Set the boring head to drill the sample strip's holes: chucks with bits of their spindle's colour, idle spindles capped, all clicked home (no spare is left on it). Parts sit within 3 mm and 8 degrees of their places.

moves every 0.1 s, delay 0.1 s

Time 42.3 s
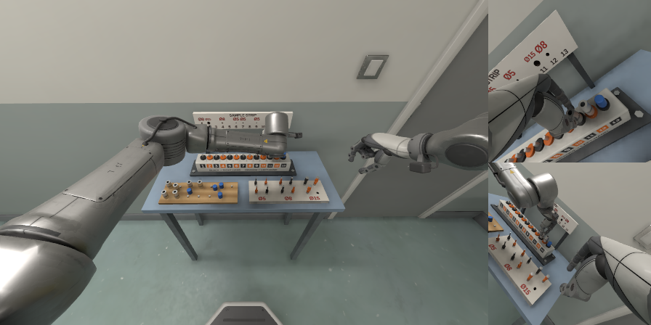C545 R589592341493598519467479592017t515528634i517573635m507547580r489544572e650526240 L530624397499600502500502400005t516465634i519437635m507451567r488454560e449562332 E500543

hold
Lt502483495i501515495
Lt501494499i500505499
Lt500501500i501500500
Li501500500
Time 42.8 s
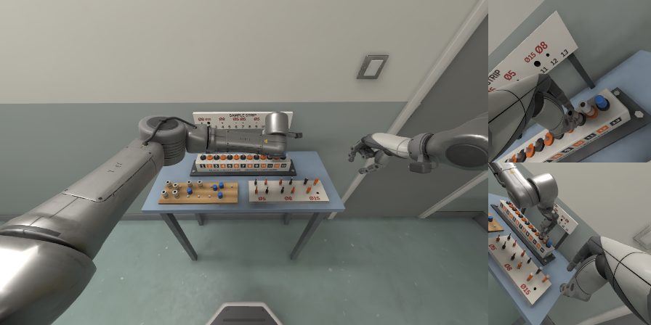C545 R589592341493598519467479592017t515528634i517573635m507547580r489544572e650526240 L530624397499600502500502400007t516466634i518436636m507451567r488454560e449562332 E500543

Lt500500499i500499499
L499499498t500500499
Lt500502500i500497500
Lt499506500i499491500m500501504r500501503
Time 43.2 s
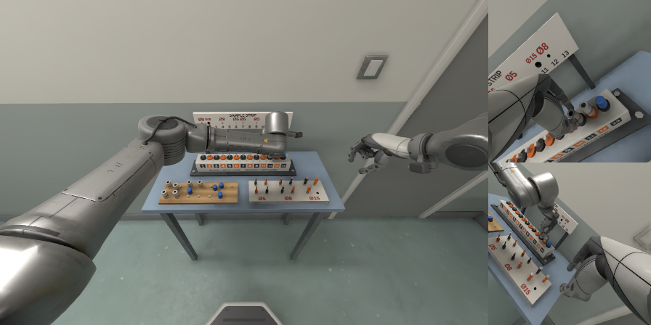C545 R589592341493598519467479592017t515528634i517573635m507547580r489544572e650526240 L530623397499600502500502400009t516468633i518434635m507451567r488454560e449562332 E500543

Li499492500m500502507r500501506
Lt499503500m500501509
L498498498i499499500m499501507r501501506
L494496496m499500505r501501505
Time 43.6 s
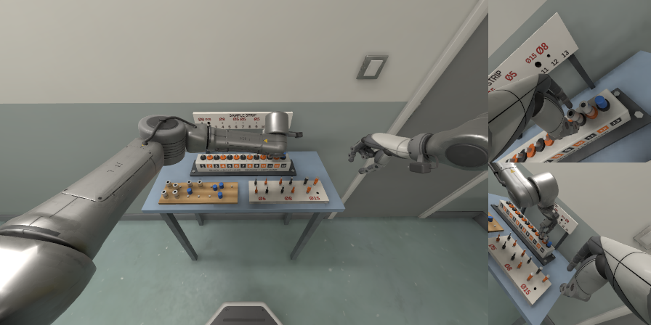C545 R589592341493598519467479592017t515528634i517573635m507547580r489544572e650526240 L530623397499600502500502400017t515473634i517426635m507453575r489455566e449562332 E500543

L486494492r500501505
L472498484m500499502r500501503e469497501
L460504477
L452507473
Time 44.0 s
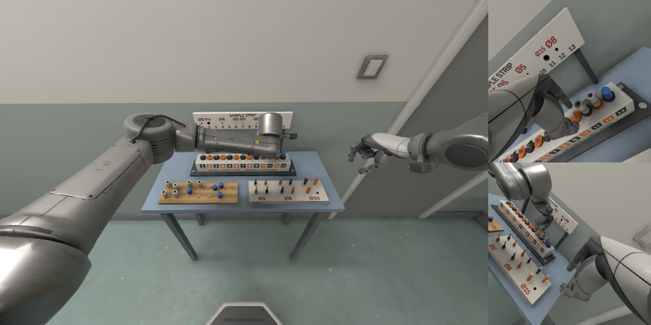C545 R588592341493598519467479592017t515528634i517573635m507547580r489544572e649526240 L522622392499600503500503400017t515473634i517426635m507453579r489457571e441561333 E500543

L450509472500500500500m500500501
L450509471e451504491
L451510471e451502488
L451509471e451501485
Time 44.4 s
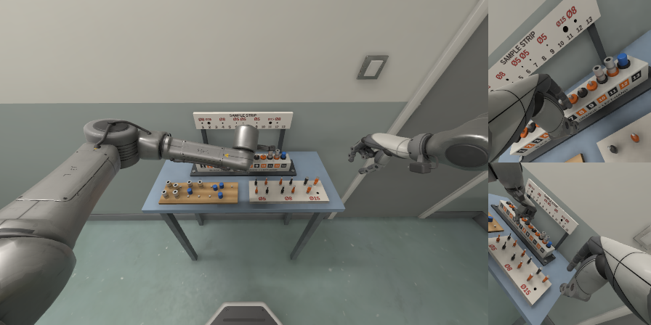C545 R589592341493598519467479592017t515528634i517573635m507547580r489544572e650526240 L502626381500600504500504400017t515473634i517426635m507453580r489457571e419563330 E500543

L450510471e452503482
L450509472499499500500t500498500i500502500e453504479
L451509472t500493499i500507499m500500498r500499497e455503477
L456508475t500501500i499500500m500500501r500499500e459500477
